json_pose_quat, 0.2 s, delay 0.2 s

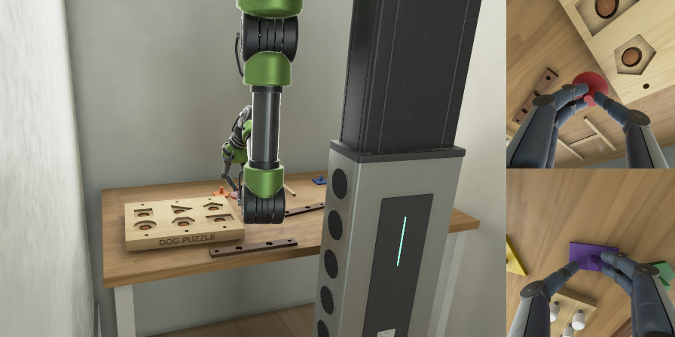R 412 -432 31, 0 0 -100, -82 -58 0, 31, tips 0 -25 146, 12 23 147, -12 24 147. L 390 188 95, -1 -11 -99, 64 77 -9, 6, tips 0 12 145, 12 -12 146, -12 -10 146. Base. Camera -799 534 563, 90 -30 -31, -30 -95 4
{"right": {"position": [0.412, -0.432, 0.031], "rotation": [0.000, -0.888, 0.459, -0.001], "gripper": 0.031, "thumb": [0.000, -0.025, 0.146], "index": [0.012, 0.023, 0.147], "middle": [-0.012, 0.024, 0.147]}, "left": {"position": [0.390, 0.188, 0.095], "rotation": [0.015, 0.337, 0.940, -0.052], "gripper": 0.006, "thumb": [0.000, 0.012, 0.145], "index": [0.012, -0.012, 0.146], "middle": [-0.012, -0.010, 0.146]}, "base": [0.000, 0.000, 0.000]}

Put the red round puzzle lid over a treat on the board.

{"right": {"position": [0.413, -0.433, 0.031], "index": [0.012, 0.024, 0.147]}, "left": {"position": [0.393, 0.304, 0.097], "rotation": [0.013, 0.224, 0.972, -0.069], "gripper": 0.000, "thumb": [0.000, 0.006, 0.143], "index": [0.012, -0.008, 0.145], "middle": [-0.012, -0.006, 0.145]}}
